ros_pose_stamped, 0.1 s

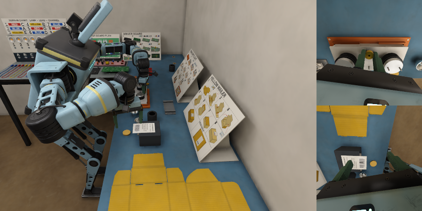R 398 -394 167, -1 -1 -100, -96 -27 1, 102. L 467 101 58, 0 0 -100, -23 -97 0, 22. Base. Camera 485 -1066 700, 6 83 -55, 100 -7 1
right_pose: {position: {x: 0.3979, y: -0.3937, z: 0.1674}, orientation: {x: 0.795, y: -0.606, z: -0.001, w: 0.006}}
right_gripper: {position: 0.1016}
left_pose: {position: {x: 0.4673, y: 0.1010, z: 0.0584}, orientation: {x: 0.994, y: -0.113, z: -0.002, w: 0.002}}
left_gripper: {position: 0.0223}
base: {forward: 0.0000, left: 0.0000, turn_left: 0.000}

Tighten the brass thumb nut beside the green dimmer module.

right_pose: {position: {x: 0.3977, y: -0.3937, z: 0.1674}, orientation: {x: 0.795, y: -0.606, z: -0.002, w: 0.006}}
left_pose: {position: {x: 0.4674, y: 0.1010, z: 0.0584}, orientation: {x: 0.936, y: -0.352, z: -0.002, w: 0.002}}
left_gripper: {position: 0.0000}
base: {forward: 0.0000, left: 0.0001, turn_left: 0.000}
